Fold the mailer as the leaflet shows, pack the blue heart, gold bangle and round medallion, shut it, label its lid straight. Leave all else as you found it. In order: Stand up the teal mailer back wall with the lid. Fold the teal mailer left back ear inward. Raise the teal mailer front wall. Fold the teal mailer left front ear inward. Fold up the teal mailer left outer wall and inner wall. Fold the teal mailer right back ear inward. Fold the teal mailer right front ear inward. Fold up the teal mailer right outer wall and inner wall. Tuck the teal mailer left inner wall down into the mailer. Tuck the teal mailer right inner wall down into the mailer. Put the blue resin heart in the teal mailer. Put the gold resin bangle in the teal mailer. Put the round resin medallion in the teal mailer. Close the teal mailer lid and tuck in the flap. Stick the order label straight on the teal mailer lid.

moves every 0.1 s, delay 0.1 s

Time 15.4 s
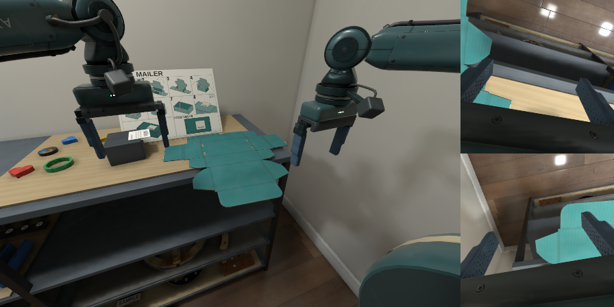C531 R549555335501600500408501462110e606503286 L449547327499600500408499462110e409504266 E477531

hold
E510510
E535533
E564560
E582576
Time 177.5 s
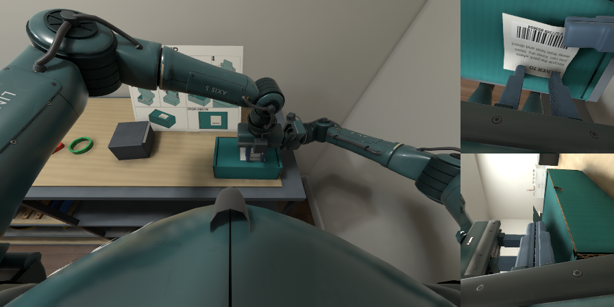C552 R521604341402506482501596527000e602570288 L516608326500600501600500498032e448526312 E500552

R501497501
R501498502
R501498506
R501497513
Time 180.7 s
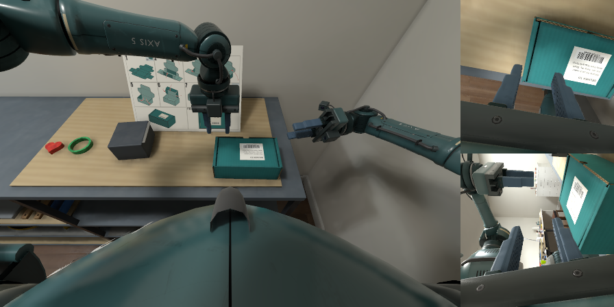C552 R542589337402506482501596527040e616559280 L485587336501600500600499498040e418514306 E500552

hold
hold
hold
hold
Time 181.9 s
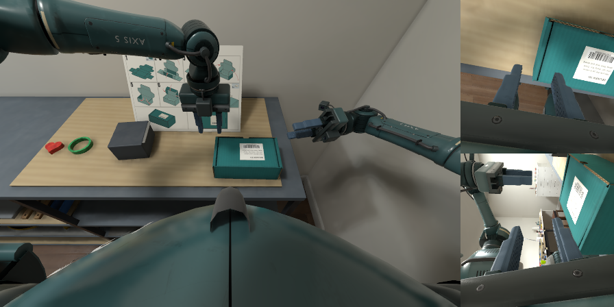C552 R542589337402506482501596527040e616559280 L484587335500600500600500498040e418514306 E500552

done
